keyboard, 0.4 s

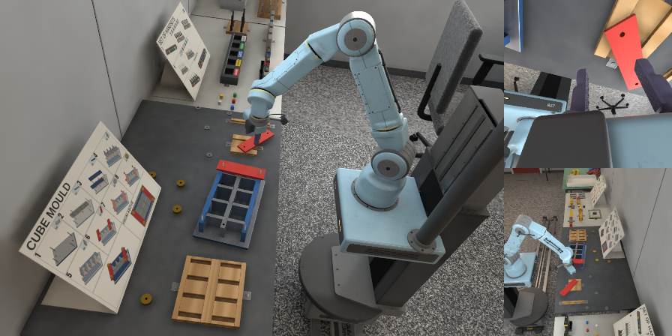R 95 836 953, -1 100 -1, -46 0 89, 55. Base. Camera 928, 7 71 70, 100 -10 0

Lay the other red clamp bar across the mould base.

> d23 f29 w64 q16
